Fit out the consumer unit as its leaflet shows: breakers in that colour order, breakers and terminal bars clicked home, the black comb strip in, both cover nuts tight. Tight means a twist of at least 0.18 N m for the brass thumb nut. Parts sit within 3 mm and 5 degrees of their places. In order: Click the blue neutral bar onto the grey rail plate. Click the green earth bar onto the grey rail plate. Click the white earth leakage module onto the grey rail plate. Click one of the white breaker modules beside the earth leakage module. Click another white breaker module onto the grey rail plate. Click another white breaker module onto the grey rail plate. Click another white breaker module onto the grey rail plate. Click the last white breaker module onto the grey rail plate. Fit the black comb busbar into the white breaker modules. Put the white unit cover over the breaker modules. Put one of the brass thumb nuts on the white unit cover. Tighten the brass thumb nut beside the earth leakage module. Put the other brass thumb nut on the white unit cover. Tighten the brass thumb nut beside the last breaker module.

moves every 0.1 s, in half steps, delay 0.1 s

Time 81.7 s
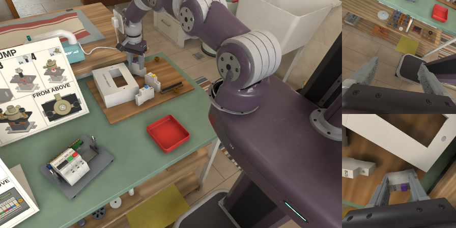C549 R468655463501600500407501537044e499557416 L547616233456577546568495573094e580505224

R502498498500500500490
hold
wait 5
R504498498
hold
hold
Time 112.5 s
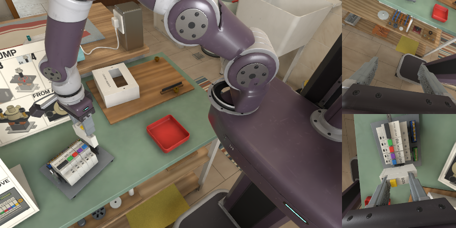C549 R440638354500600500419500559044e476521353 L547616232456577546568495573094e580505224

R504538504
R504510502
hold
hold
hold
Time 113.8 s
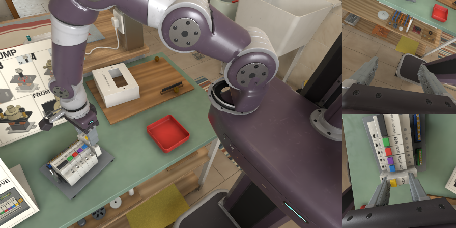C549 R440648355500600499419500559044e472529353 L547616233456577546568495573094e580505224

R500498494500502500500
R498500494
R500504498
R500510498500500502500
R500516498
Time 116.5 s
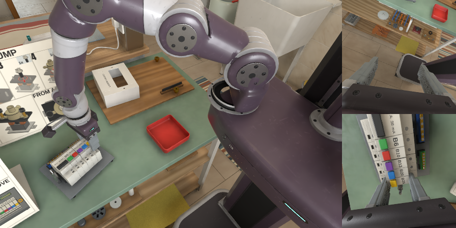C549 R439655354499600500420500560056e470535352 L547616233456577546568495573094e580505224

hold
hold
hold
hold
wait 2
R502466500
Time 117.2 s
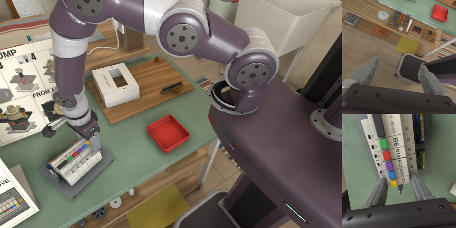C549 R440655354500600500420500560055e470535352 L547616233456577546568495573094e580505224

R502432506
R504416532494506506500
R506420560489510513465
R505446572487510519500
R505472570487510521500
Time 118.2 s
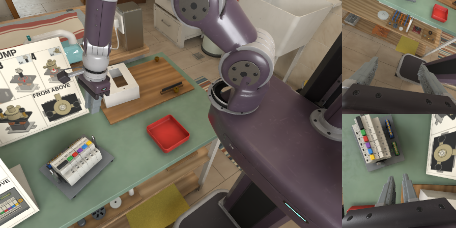C549 R440636376474596487429490570020e483518372 L547616233456577546568495573094e580505224

R503492548494504523500e517500547 Le502500506
R507490564494506529500
R514488581497508536500
R529482598503512538500
R548482609508512531500
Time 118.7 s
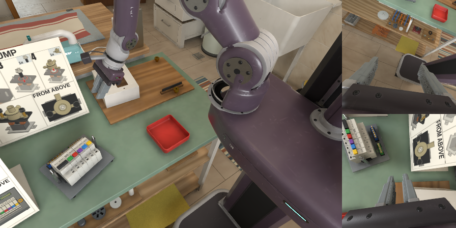C549 R443633394449585485438476574020e490519387 L547616233456577546568495573094e580505224

R570484605513512519500
R585486596517512507500
R600490583516512493500
R611494570515512481500
R619498560512512465500
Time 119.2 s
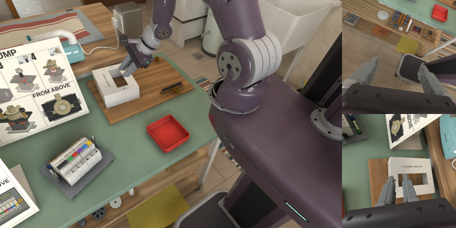C549 R465630420441581501449462577020e508518402 L547616233456577546568495573094e580505224

R618504548505512454500
R599510537499510454500
R574514527497508462500
R556518520498508470500
R545520517498506474500
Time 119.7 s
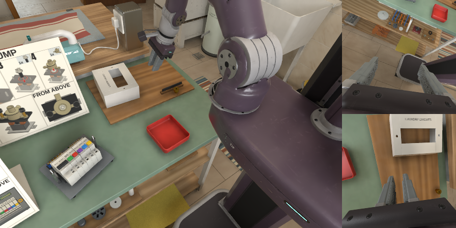C549 R490632432472596507446479581020e517512405 L547616233456577546568495573094e580505224

R541524515496504478500
R541530513496504478500
R541548513494504476500
R539564513494502476500
R529572510495500480500
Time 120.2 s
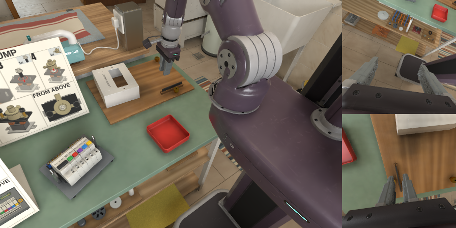C549 R502642436492600502446494584020e517518410 L547616233456577546568495573094e580505224

R514564505497498488500
R506538500
R502512498
hold
hold
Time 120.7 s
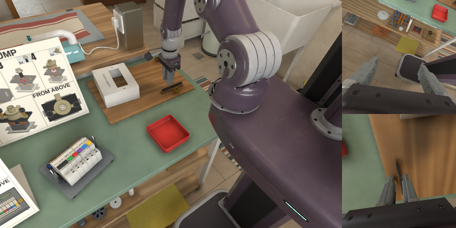C549 R505654437500600500446500584020e514530416 L547616233456577546568495573094e580505224

hold
hold
R498498500
hold
R500498498
hold
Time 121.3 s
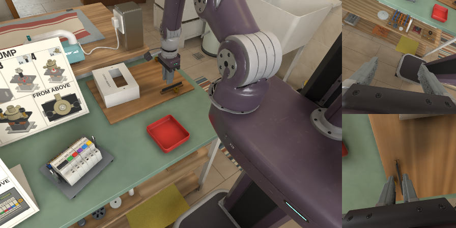C549 R505654437500600500445500584020e514530416 L547616233456577546568495573094e580505224

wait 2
R502514500
R502528500500500498500
R502538498
R502540498
R502534498
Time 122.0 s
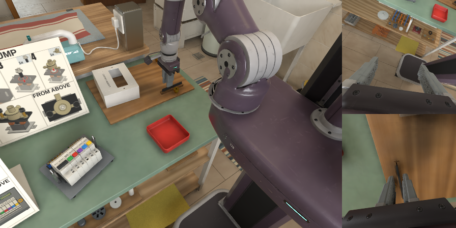C549 R505659437501600500445501584020e513535418 L547616233456577546568495573094e580505224

R502522500
R502510498
hold
hold
R500498500500500500480
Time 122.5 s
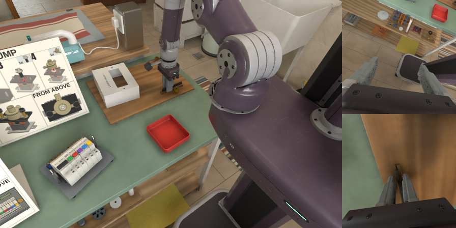C549 R505665437501600500445500584020e512540420 L547616233456577546568495573094e580505224

hold
hold
hold
hold
hold
R500464498
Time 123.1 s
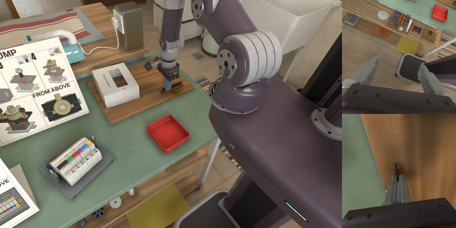C549 R505665437501600500445501584004e512540420 L547616233456577546568495573094e580505224

R500428498500502502500
R496402494503504508500
R489390491505506514500
R483400487507506518500
R477420484506504522500
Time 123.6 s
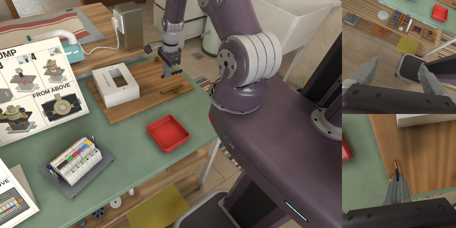C549 R503643436493600504448493585004e516523413 L547616233456577546568495573094e580505224

R475440482506502522500
R473452482505500520500
R470458476504498522500
R464460469504496524500e508472475 Le500500502
R449462458504492530500e502474474
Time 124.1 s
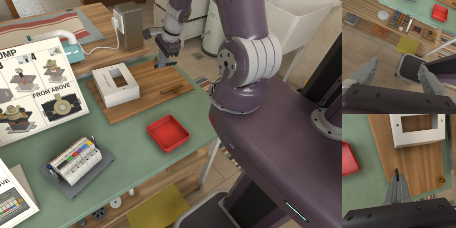C549 R495628430474596509451479585004e520509403 L547616233456577546568495573094e580505224

R432468445503490536500e496484476
R417478428499488540500e481502483
R406490415493484541500e464514497
R405500407486482531500
R409508402483482519500
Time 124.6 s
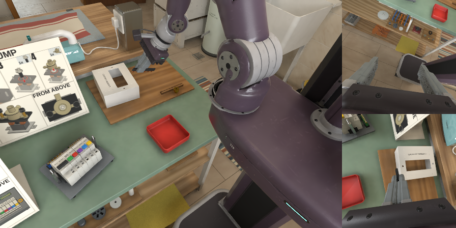C549 R474623412445583502451465580004e516507397 L547616233456577546568495573094e580505225

R416512398481482509500
R424514391480482501500
R434516386483484489500
R440516386488484479500
R450516391496484470500
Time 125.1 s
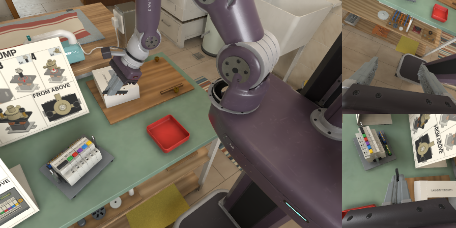C549 R453627383446582482439478576004e498512387 L547616233456577546568495573094e580505225

R463516400502486466500
R474512420506490470500
R484508441508492477500
R489506455509494481500
R491504463507496485500
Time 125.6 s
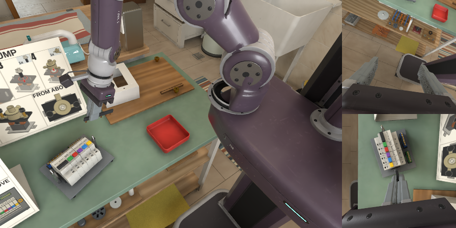C549 R444631361472594481428492569004e486512367 L547616233456577546568495573094e580505225

R492504467507496487500
R492504469507496487500
R491504465507496485500
R491506459509494485500
R486510445513492483500
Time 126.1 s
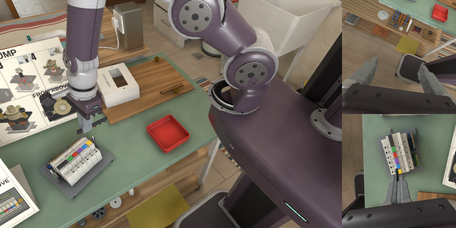C549 R441633351485598487425497566004e482514356 L547616233456577546568495573094e580505225

R479516431517492481500
R477538427517492485500
R477562431513492489500
R487570459
R497562488
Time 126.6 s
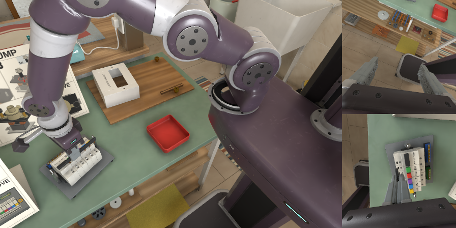C549 R435644333500600500420500559004e474526340 L547616233456577546568495573094e580505225

R504536502498500502500
hold
hold
hold
hold
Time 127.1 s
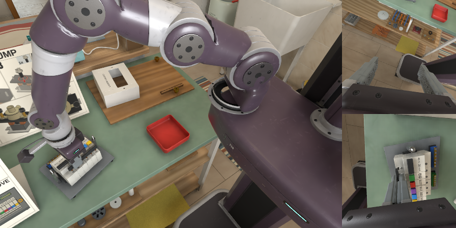C549 R436650332499600500419500559004e471533338 L547616233456577546568495573094e580505225

hold
hold
R504498502
hold
hold
hold
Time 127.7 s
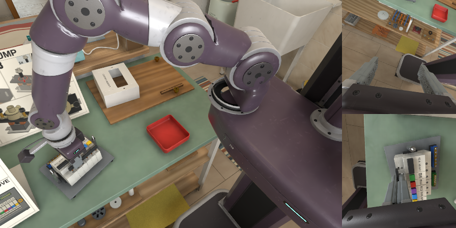C549 R436650332499600500420500559004e471533338 L547616233456577546568495573094e580505225

R500508502
R498516504
R498518502500500502500
R500516502
R502514500
R502512500
